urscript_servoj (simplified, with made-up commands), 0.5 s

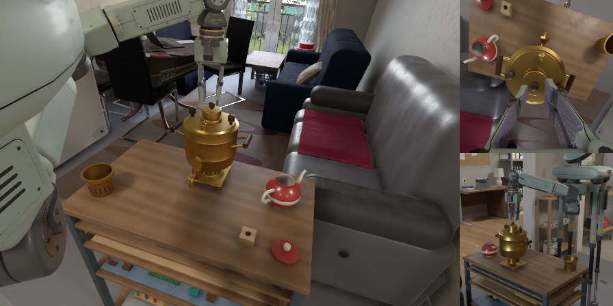R joints -23 112 78 77 70 106 119, 749 -180 314, 0 0 -100, -4 100 0, 30. Torso joints 608. Base. Camera 54 -277 583, 83 3 -56, 8 -99 6
servoj([-0.4051, 1.9597, 1.3597, 1.3444, 1.2248, 1.8432, 2.0730])
rq_move(191)
set_torso([0.608])
set_base([0.000, 0.000, 0.0000])

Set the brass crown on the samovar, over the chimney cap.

servoj([-0.6822, 1.9257, 1.2699, 1.5887, 1.1974, 1.8451, 2.1021])
rq_move(78)
set_base([0.000, 0.000, 0.0001])
